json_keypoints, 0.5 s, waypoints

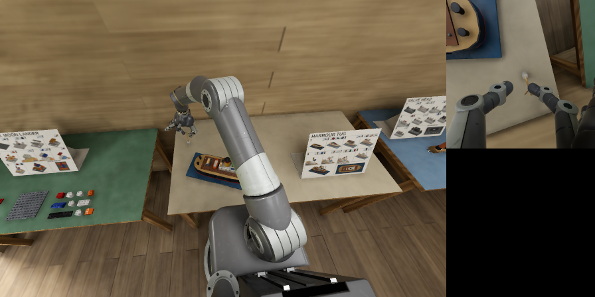R 683 301 165, 3 8 -100, 43 90 9, 26, tips 0 -26 176, 30 124 157, 0 24 178, -30 124 157. Base. Camera 12 149 926, 57 -7 -82, -12 -99 0
{"arm": {"points": [679.0, 291.8, 284.9, 673.1, 280.4, 163.4, 693.0, 322.1, 167.4], "thumb": [0.0, -26.0, 176.4], "index": [30.3, 124.5, 156.8], "middle": [0.0, 23.6, 178.4], "ring": [-30.3, 124.5, 157.0]}, "base": [0.0, 0.0, 0.000]}

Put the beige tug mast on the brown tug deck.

{"arm": {"points": [721.5, 303.1, 285.0, 717.2, 292.0, 163.3, 732.1, 335.9, 167.7], "thumb": [0.0, -26.1, 176.3], "index": [30.3, 124.3, 156.9], "middle": [0.0, 23.7, 178.4], "ring": [-30.3, 124.5, 157.6]}, "base": [-0.1, 0.0, 0.000]}
